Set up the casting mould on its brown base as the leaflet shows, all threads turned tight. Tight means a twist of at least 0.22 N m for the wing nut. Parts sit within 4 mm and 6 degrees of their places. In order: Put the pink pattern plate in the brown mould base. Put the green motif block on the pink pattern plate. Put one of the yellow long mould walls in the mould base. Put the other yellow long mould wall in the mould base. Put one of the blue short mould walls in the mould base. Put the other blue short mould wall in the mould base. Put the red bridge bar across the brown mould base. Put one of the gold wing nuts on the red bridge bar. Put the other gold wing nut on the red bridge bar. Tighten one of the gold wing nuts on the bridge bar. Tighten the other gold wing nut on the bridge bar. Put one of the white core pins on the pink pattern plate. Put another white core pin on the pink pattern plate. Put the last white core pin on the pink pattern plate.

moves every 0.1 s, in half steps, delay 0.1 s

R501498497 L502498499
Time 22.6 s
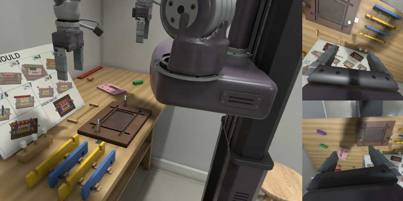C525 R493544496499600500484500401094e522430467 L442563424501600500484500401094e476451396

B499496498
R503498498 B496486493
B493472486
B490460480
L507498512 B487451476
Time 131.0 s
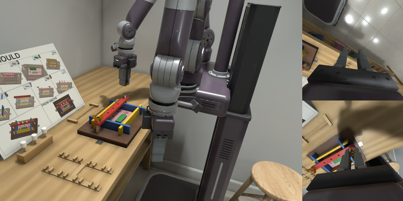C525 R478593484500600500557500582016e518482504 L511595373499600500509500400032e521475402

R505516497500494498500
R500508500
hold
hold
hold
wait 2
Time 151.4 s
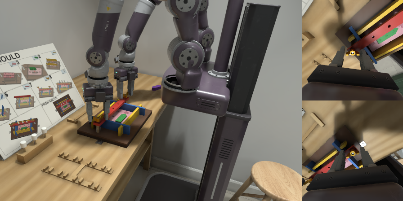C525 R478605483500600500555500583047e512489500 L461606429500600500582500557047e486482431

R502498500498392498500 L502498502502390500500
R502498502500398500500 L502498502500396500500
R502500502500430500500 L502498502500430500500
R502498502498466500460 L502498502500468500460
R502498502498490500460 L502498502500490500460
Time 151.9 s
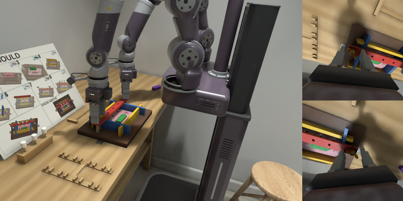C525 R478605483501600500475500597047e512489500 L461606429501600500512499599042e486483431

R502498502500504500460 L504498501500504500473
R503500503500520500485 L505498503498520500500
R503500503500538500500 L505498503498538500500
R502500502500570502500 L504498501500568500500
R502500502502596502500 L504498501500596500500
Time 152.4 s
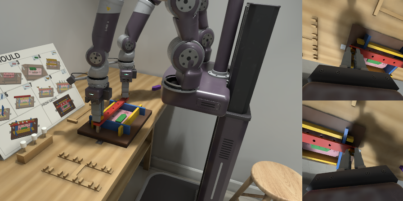C525 R478605483501600499494501600015e512489501 L461606429500600500530500595015e486483431

R502500502502606500500 L504498501498608500500
R502500502502608500500 L504498501500610500500
R502500502502608502500 L504498501500610500500
R502500500500610502500 L502498502498610500500
R502500500500610500500 L502498502498610500500
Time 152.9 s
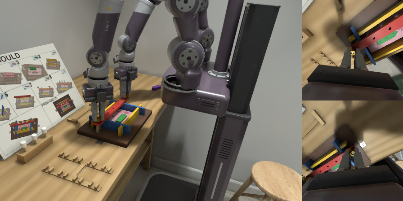C525 R478605484500600499581501558015e512489501 L461606429500600500597500525015e486483431

R502500500500608500500 L502498502498610500500
R502500500502608502500 L502498500498608500500
R500500500502608500500 L502498500498608500500
R500500500500608500500 L500498500498608500500
R500500500500608502500 L500498502498610500500
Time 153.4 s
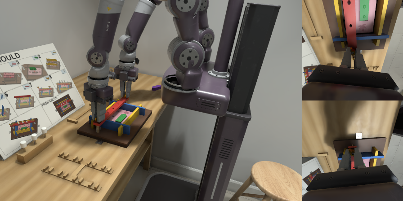C525 R478605484500600500592500461015e512489500 L461606429500600500571500430015e486483431

R498500500500610502500 L500498502498610500500
R498500500500610502500 L500498502498608500500
R498500500500608502500 L500498502498608500500
R498500500500608502500 L500498502498608500500
R498500502502610502500 L500498502498608500500
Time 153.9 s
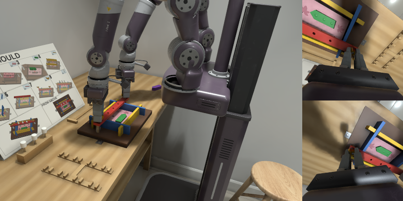C525 R478605483500600500514500401015e512489500 L461606429500600500476500403015e486482431

R498500502502608502500 L500498502498610500500
R498500502502608502500 L501498504500610500500
R498500502502610502500 L501498504498608500500
R499500504502610502500 L501498504498608500500
R499500504502608502500 L501498504500610500500
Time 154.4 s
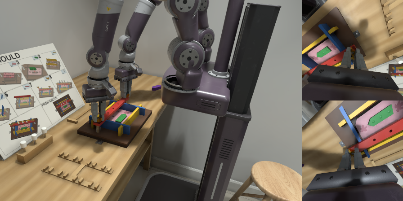C525 R478605483501600500422501438015e512489500 L461606429500600500405500470015e486482431

R499500504502608502500 L501498504500610500500
R499500504502608502500 L501498504500608500500
R501500504504608499500 L503498503500608500500
R501500504504608499500 L503498503498610500500
R501500504502608500500 L503498503498610500500
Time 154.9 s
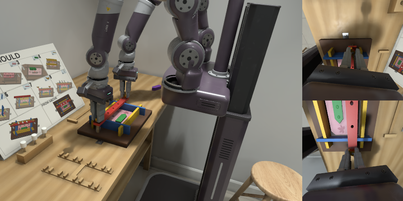C525 R478605483501600500403501525015e512490500 L461606429500600500419500559015e486483431

R501500504502602500500 L503498503500600500500
R503500503502564500500 L503498503500562500500
R503500503502522500500 L503498503500522500500
L505498503500504500500
hold
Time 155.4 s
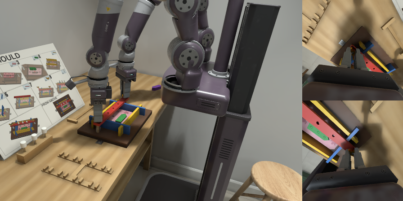C525 R478605483501600499442501581015e512490501 L461606429500600500476500597015e486482431

R503500503502500500532 L505498503500498500532
R503500503502496500500 L505498503500496500500
R503500503500486500500 L502498502500486500500
R502498502500448500500 L500498502500448500500
R502498500500410500500 L500498502500410500500
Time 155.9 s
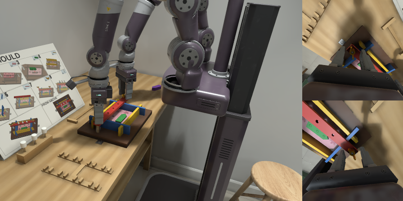C525 R478605484501600500434501575047e512490500 L461606429500600500466500594047e486483431

R502498500500394500500 L502498502500394500500
R502498502498392500500 L502498500500390500500
R502498502498390500500 L502498500500390502500
R502498502500390500500 L502498502500390502500
R502498502500390500500 L502498502502390500500
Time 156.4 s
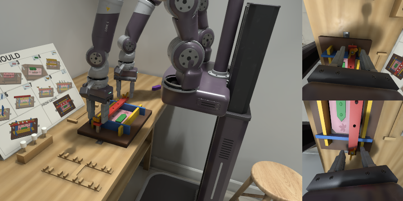C525 R478605483500600500400500495047e512490500 L461606429500600500405500532047e486483431

R502498502500390498500 L502498502502390500500
R500498502500390498500 L502498502500390500500
R500498502498390500500 L502498502500390500500
R502498502498390500500 L502498502500390500500
R502500502500390500500 L504498501500390500500
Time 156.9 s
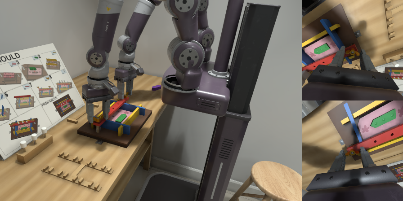C525 R478605484500600500464500407047e512489500 L461606429500600500432500426047e486483431

R502500502500390500500 L502498502502390500500
R502498500500390500500 L502498502502390502500
R502498500500390500500 L502498502500390500500
R502498502500390498500 L502498502500392500500
R502498502500390498500 L502498502500392500500
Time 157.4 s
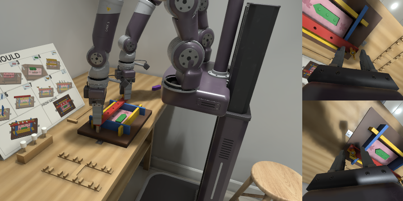C525 R478605483499600500563501422047e512489500 L461606429500600500530500404047e486483431

R502498502498390500500 L502498502500390500500
R502498502498390500500 L502498502500390502500
R502498502500390500500 L502498502500390502500
R502498502500390500500 L502498502502390500500
R502498500498392500500 L502498502502390500500
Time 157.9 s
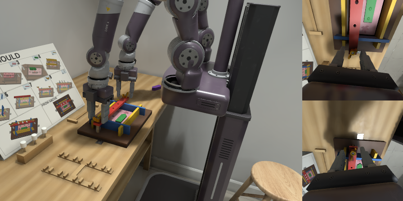C525 R478605483500600500599500515047e512489500 L461606429500600500597500477047e486483431

R502498500498390500500 L502498500500390502500
R502498502500390500500 L502498502500390502500
R502500502500390500500 L502498502500390500500
R502500502498390500500 L502498502500390500500
R502498502498390500500 L502498502500390500500
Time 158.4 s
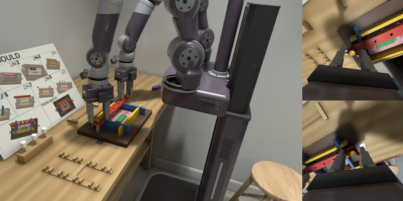C525 R478605483501600499537500593047e512490500 L461606429501600500568500573047e486483431

R502498502500396500500 L502496502500396500500
R502498502500430500500 L502496502500430500500
R502498502500468500460 L502498502500468502460
R502498502500492500460 L502498502500490502460
R504498501500504500460 L502498500500504500468
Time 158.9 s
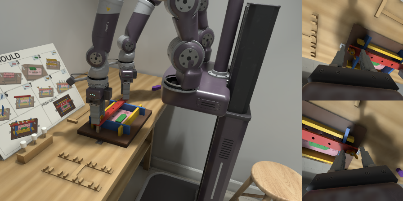C525 R478605483501600500474500596042e512490500 L461606429500600500511500599032e486483431

R505498503500520500485 L504498501500520500500
R505498503500538500500 L505498503498538500500
R505498503500568500500 L504498501498568500500
R505498503500596500500 L504498501500596500500
R504498501500608500500 L504498501500608498500
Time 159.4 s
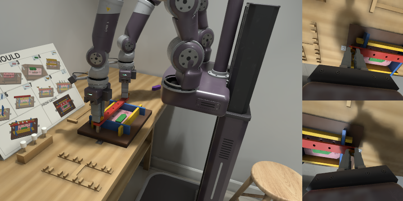C525 R478605483501600499512501599015e512490501 L461606429500600500548500588015e486483431

R504498501500610502500 L504498501498608498500
R504498501502612502500 L502498502498608500500
R504498499502612500500 L502498502500610500500
R504498499500610500500 L502498502498610500500
R502500498500610500500 L502498502498608500500
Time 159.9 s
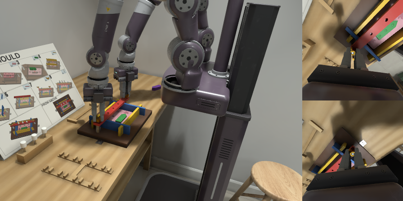C525 R478605484500600500591500541015e512489501 L461606429500600500600500504015e486483431

R502500498500612500500 L502498502500608500500
R502500498500612502500 L502498502500608500500
R500500498500610502500 L500498502498608500500
R500500498500610502500 L500498502498608500500
R498500498500610502500 L500498502500608500500
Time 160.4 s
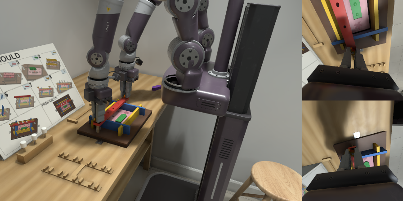C525 R478605484500600500582500443015e512489500 L461606429500600500555500416015e485483431

R498500498500610502500 L500498502500608500500
R498500498500612502500 L500498502498610500500
R496500501500612502500 L500498502498610500500
R496500501500610502500 L500498502498608500500
R497500503502610502500 L501498504498608500500
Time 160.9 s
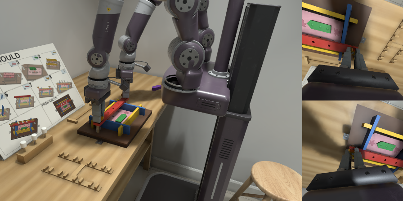C525 R479605483501600500494500400015e512490500 L461606429500600500456500410015e485483431

R497500503502612502500 L501498504498608500500
R497500503502612502500 L501498504498608500500
R497500505502610502500 L501498504498608500500
R497500505504610501500 L501498504498608500500
R497500507504610501500 L501498504498608500500
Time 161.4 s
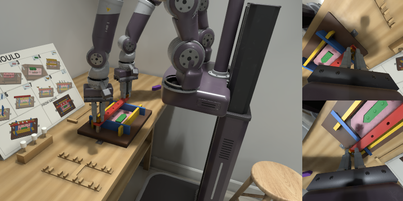C525 R478606483501600499411501454015e512490500 L461606429500600500400500491015e485483431

R499500506504610501500 L503498503498608500500
R499500506504612501500 L503498503500610500500
R501500506502612502500 L503498503500610500500
R501500506502610500500 L503498503498608500500
R503500505502602500500 L503498503498600500500
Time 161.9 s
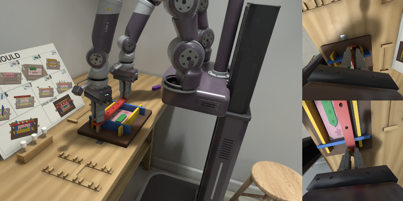C525 R478606483501600499415501552015e512490500 L461606429500600501441500581015e485483431

R503500505502566500500 L503498503500562500500
L503498503500522500500
hold
hold
R502498502500500500500
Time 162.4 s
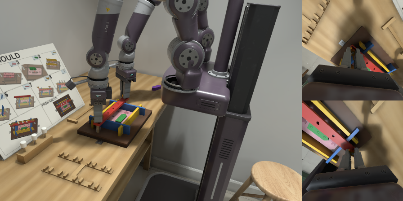C525 R478606483500600499440501580015e512490501 L461606429500600500476500597015e485483431

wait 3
R503498503500498500532 L505498503500496500532
R505498505502492500500 L505498503500486500500
R505500505502476500500 L502498502500448500500
R502500502500458500500 L502498502500410500500
R500498500500450500500 L502498500500392500500
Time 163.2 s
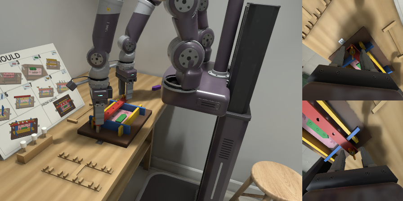C525 R478606484501600500430501572047e512490500 L461606429500600500451500587047e485483431

R502498500500450500500 L502498500502390500500
R502498502500450500500 L502498502502390500500
R502498502500450500500 L502498502500390500500
R502498502500450500500 L502498502500390500500
R502498502500450500500 L502498502500390500500
